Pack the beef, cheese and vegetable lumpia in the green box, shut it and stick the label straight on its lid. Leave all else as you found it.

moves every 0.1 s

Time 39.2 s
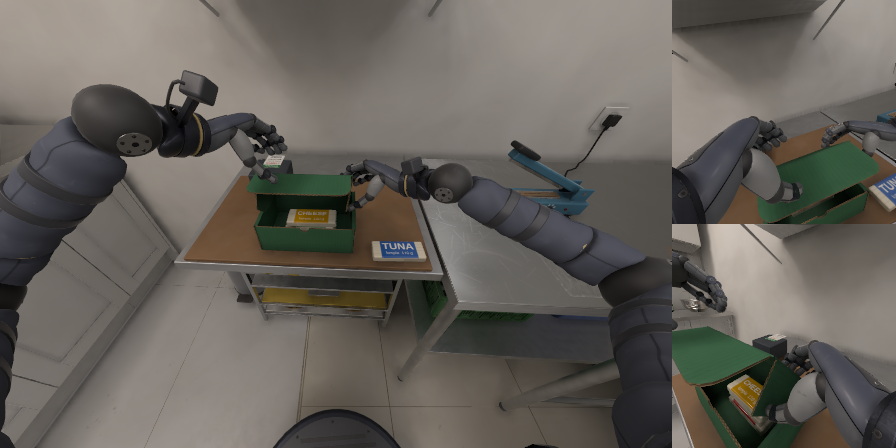C543 R509576362428569505471464589059t515511625i521584625m504585625r488585622l473582610e616571294 L475550350552582524494531405065t515493624i521413625m504413625r488413622l473412610e387563288 E497543

L526506497
Rt501503500 L514505499500500500500
Rt501501500m500498500 L506502499
Rt501499500i500497500 L502500500
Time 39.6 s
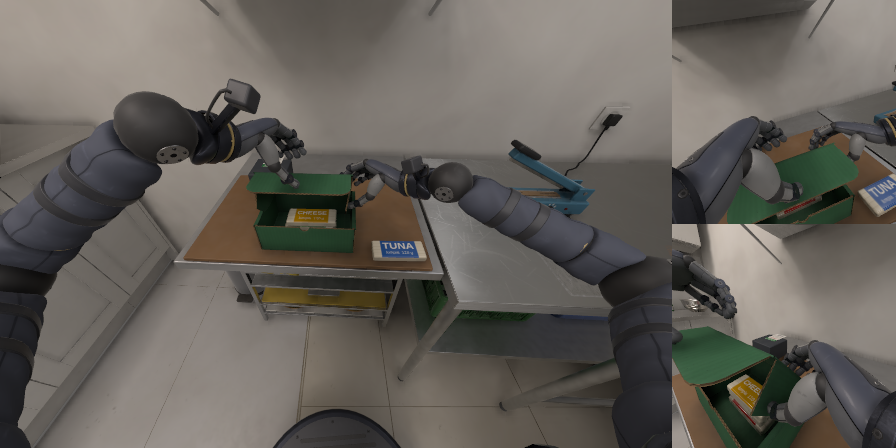C543 R509576362428569505471464589056t515513624i521584625m504585625r488585622l473581609e616571294 L483551349551582524495531405065t515493624i521413625m504413625r488413622l473412610e391562292 E497543

Rt501498500i500498500m500499500
Rt501498500 L500500500
Rt501498500i500499500
Rt501497500 L500502499
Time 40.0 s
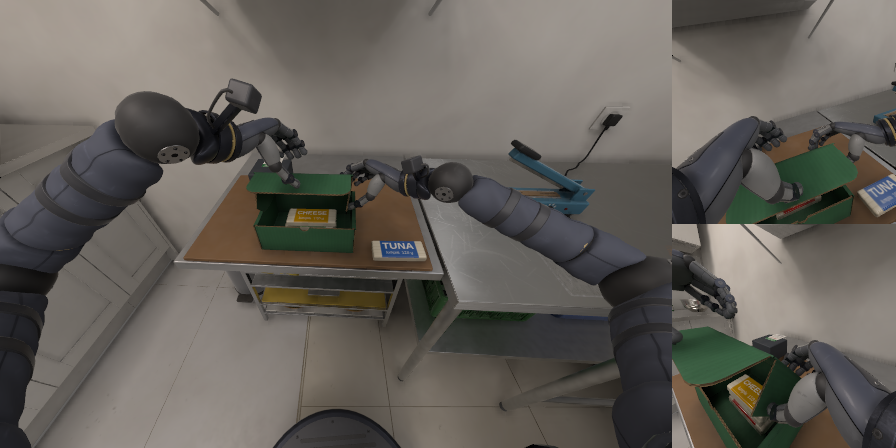C543 R509576362428569505471464589058t514512624i521584625m504586625r488585622l473581609e616571294 L483551349551582524495531405065t515493624i521413625m504413625r488413622l473412610e391562292 E497543

L500509499502500500500
Rr499500500 L499517499505500500500
Rm500499500 L499517499511500499500
R502501500499501500500i500499500r500499500 L500514499516500499500
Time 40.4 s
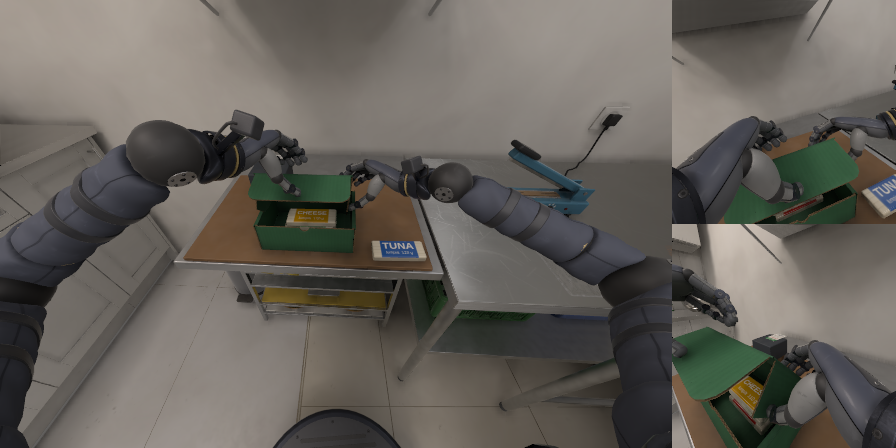C543 R509576362428569504471464589061t514509624i521585625m504586625r487585622l473581609e616571294 L483556349552580531495539408066t516494624i521413625m504413625r488413622l473412610e389567289 E497543

R514500500499504500500t501498500i500501500m500501500r500501500l500501501 L500514500518500499500
R526499500499507500500t501505500i499500500r501500500l500494500 L500516501518500499500
R531499499503504499500t501513500l500492500 L501519503516500499500t498499500
R529501499507500498500i500499500l500490500 L501523505513500499500e498526484
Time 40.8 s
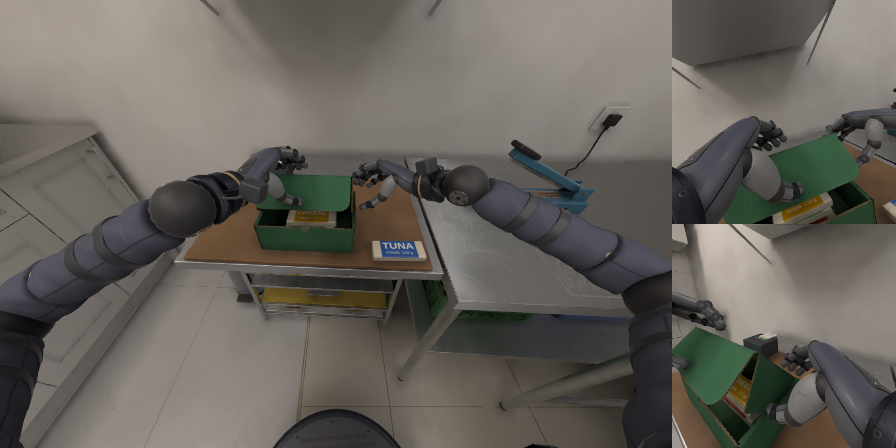C543 R518576362429570510476463590057t515514624i521585625m504587625r488586622l473576609e622570288 L483562350553569550495561421065t516493624i521413625m504413625r488413622l473412610e387578283 E497543

R527504499511495497500t500511500l500495500 L501525508e500520488
R526506499514492496500t500499500i500498500m500499500l500508500 L500525511e502514493
R526506500515491496500t500502500i500495500m500496500r500499500l500509500 L500525510497499500500
R526506500515491496500t500502500i500493500m500493500r500493500l500497500 L501524509494499501500l499500500
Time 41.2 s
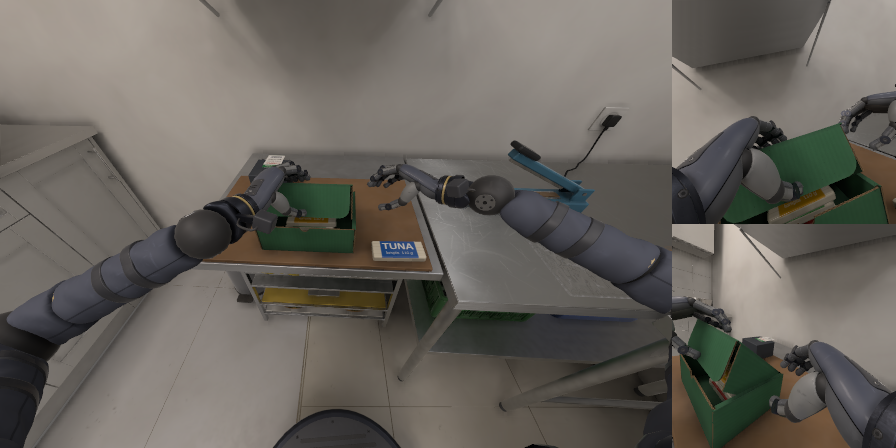C543 R530578361431571516466449579048t515521624i521582625m504585625r488585622l473579609e628568280 L484572353553566553496564423065t516493624i521413625m504413625r488413622l473412610e387584279 E497543

R526506500516491496500t500503500i500488500m500488500r500488500l500496500 L501519507490500501500t498500500
R525507499516491496500t500502500i500488500m500488500r500488500l500496500 L502514507486500501500
R525506499516491496500t500502500i500495500m500488500r500489500l500496500 L502508507484500501500l500496499
R526506499516490495500t500502500i500495500m500495500r500495500l500496500e501516487 L503505507482500500500t498498500
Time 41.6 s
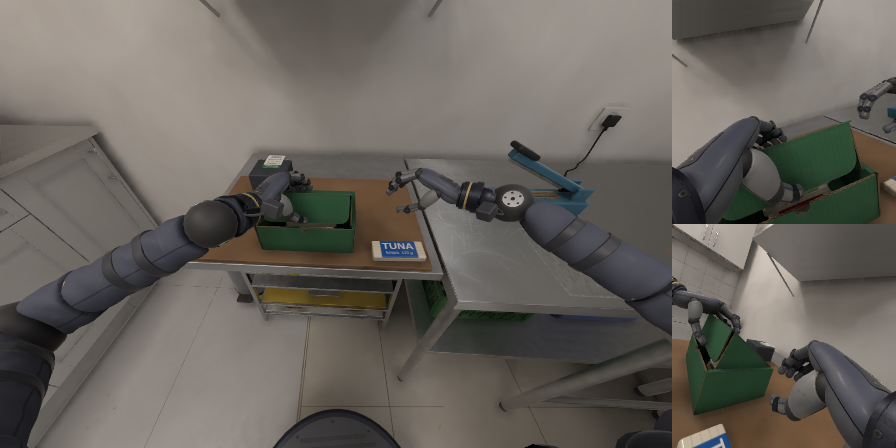C543 R541580361433570524453435560032t515524624i521570625m504571625r488572622l472573609e630574273 L484578355552576540495549413068t514496624i521413625m504413625r488411622l473413610e388581283 E497543

R526507500516490495500t500499500i500499500m500499500r500496500 L502503504481500500500l499496498
R525507499516491496500t500503500i500496500m500500499 L502502499480500501500t500495500l499499499
R523507499514492497500t500502500i500499500m500498500 L502503491481500501500t501494501i500503501r499501500l500506500
R520505500512493497500i500498500m500499500 L501505484484500501500t502490501i500505501m500503500
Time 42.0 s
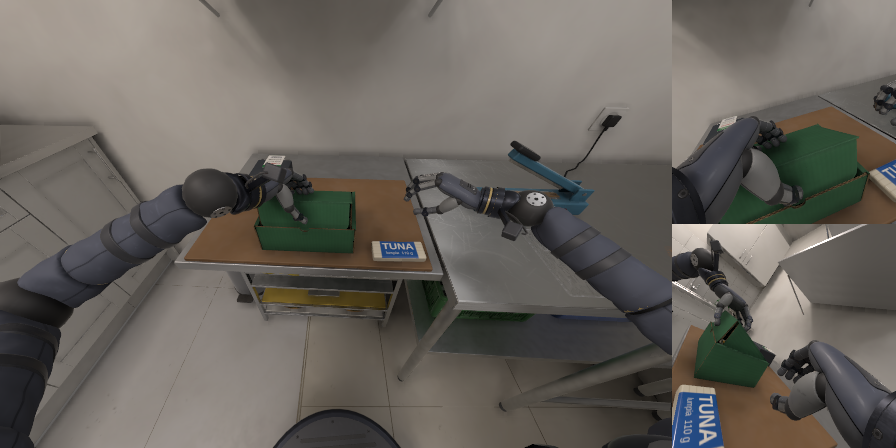C543 R552583361433568531443427537027t515526624i521567625m504569625r488568622l472570609e630581268 L485579354551584519495525403068t514496624i521413625m504411625r488408621l473412610e391575288 E497543

R512503500508495498500i500501500m500498500 L500508480489500500500i500505500r500502500l500498499e496494499
Rm500499500 L499510479494500500500t501502500i500498500m500501500r500506500
Ri500501500 L499514483496500500500l500496500
L500516487i500496500r499508501
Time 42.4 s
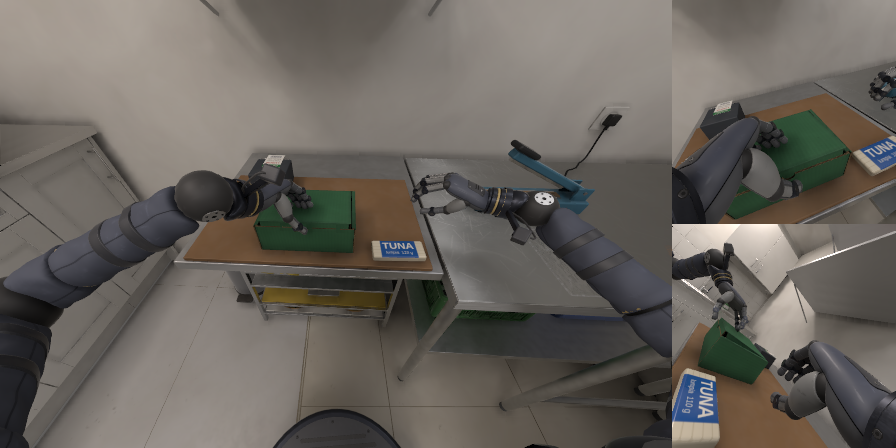C543 R555583361433566533440425529026t515526624i521568625m504567625r488568622l472570609e629583268 L484582346550586511495515401063t515492625i521415626m504413625r488408621l473410609e389574287 E497543

L500511493r499508501
R500500500 L500504497r499507501
Lr499508500
R500500500 Lr499509500
R500499500
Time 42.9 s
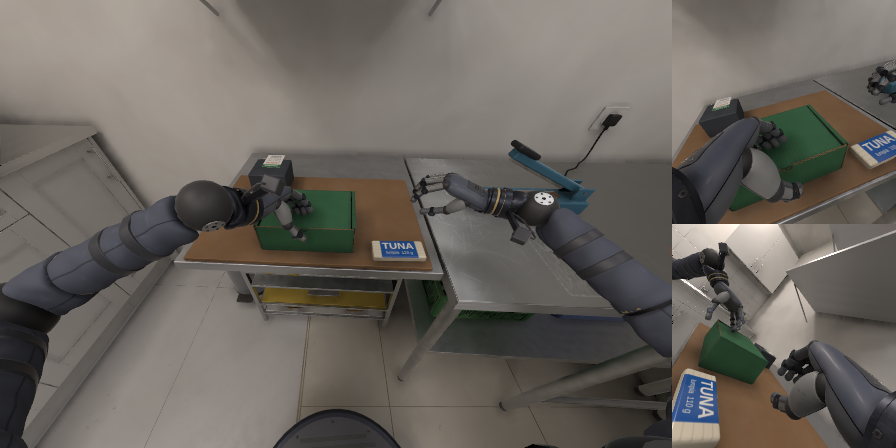C543 R555583361433567533440425529026t515526624i521568625m504567625r488568622l472570609e629583268 L484584344550586511495515401065t515493625i521413626m504413625r488410621l473410609e388575286 E497543

R500495500e501491500 L500498499r499509501e500495499
R500487500e501484500 L500490499e500487499
R500479500e501478500 L500481499r499505500e500480500
R500474499e501477501 L500474499r500496500e500477501
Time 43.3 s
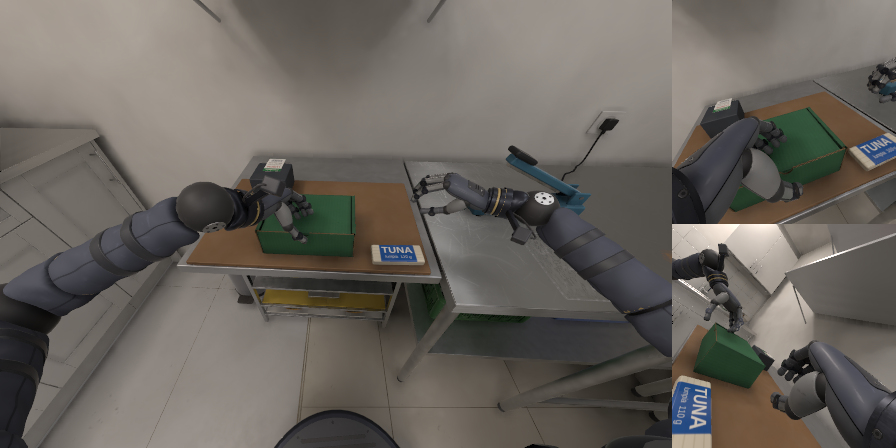C543 R555583361433567533440425529026t515526624i521568625m504567625r488568622l472570609e630582268 L485585344550586510495514401065t515493625i521413626m504413625r487419622l473410609e388575285 E497543

R500473500e501477501 L500473500r500494500e500476502
R500479500e500480500 L500478500e500480500
R500482500e500481500 L500481500e500481499
R500485500e499482499 L500484500e499482499
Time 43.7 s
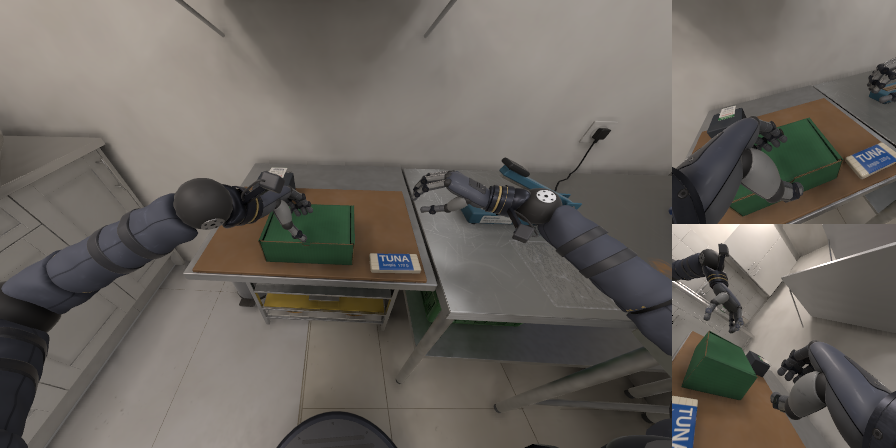C543 R555582361433567533440425529026t515526624i521568625m504567625r488568622l472570609e630581268 L484584344550586509495514401065t515494625i521413626m504413625r487413622l473410609e388574286 E497543

R500491500e499487499 L500490500e499487498
hold
hold
hold
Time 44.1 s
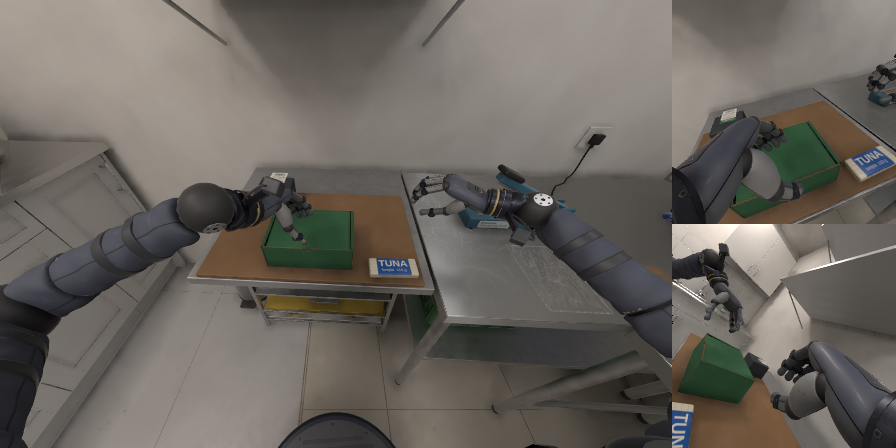C543 R555584361433567533440425529026t515526624i521568625m504567625r488568622l472570609e629582268 L485586344550586509495514401065t515494625i521413626m504413625r487413622l473410609e388575285 E497543

hold
hold
B504500505
B514500517
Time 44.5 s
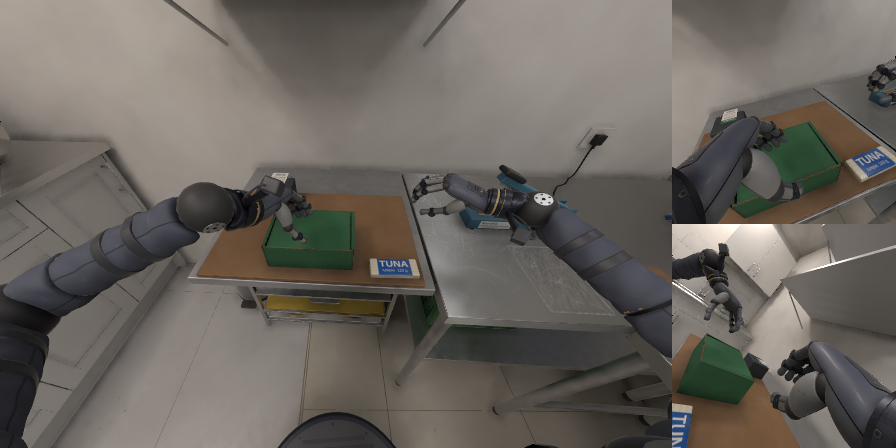C543 R555584361433566533440425529026t515526624i521568625m504567625r488568622l472570609e630582267 L484585344550586510495514401065t515494625i521413626m504413625r487413622l473410609e388575286 E497543

B528501532
R497502504 L498502504 B540502547
B550503558
L497501502 B557503565
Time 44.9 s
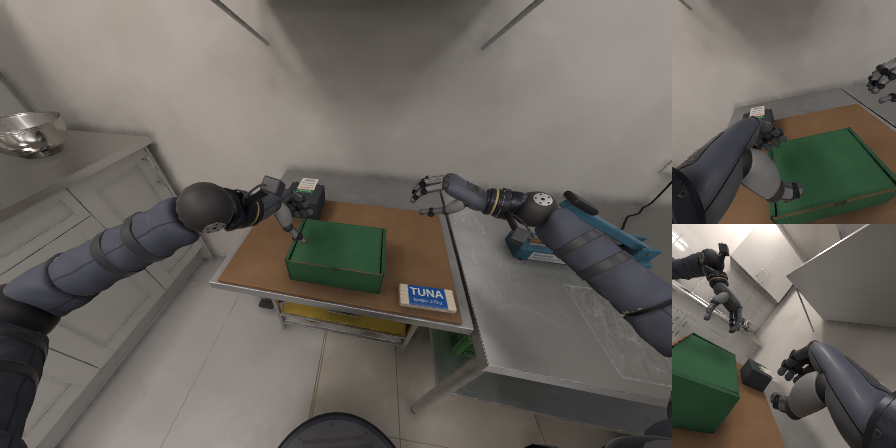C543 R555584361433566533440425529026t515526624i521568625m504567625r488568622l472570609e631582261 L484585344550586509495514401065t515494625i521413626m504413625r487413622l473410609e390575285 E497543

B561504569
R499500501 B562504572
B560504570
B555503563
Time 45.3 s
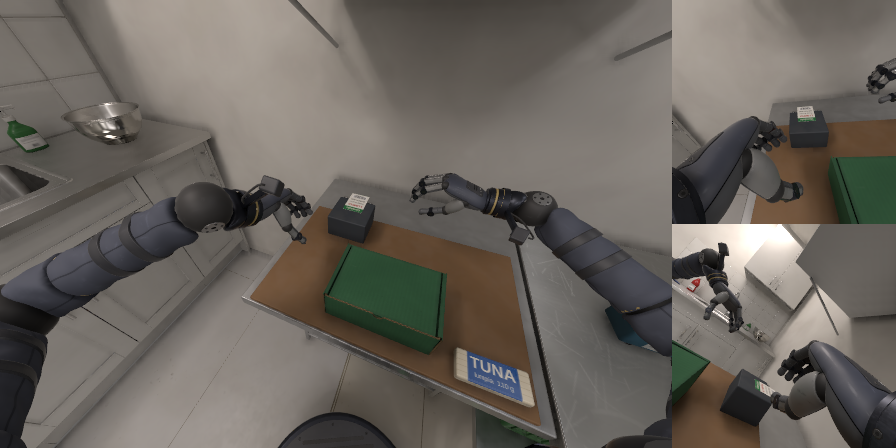C543 R555584361433567532440425529026t515526624i521568625m504567625r488568622l472570609e631582261 L484585344550586509495514401065t515494625i521413626m504413625r487413622l473410609e390575284 E497543

B548503555
B538502544
R501498497 B526501529
B512501513
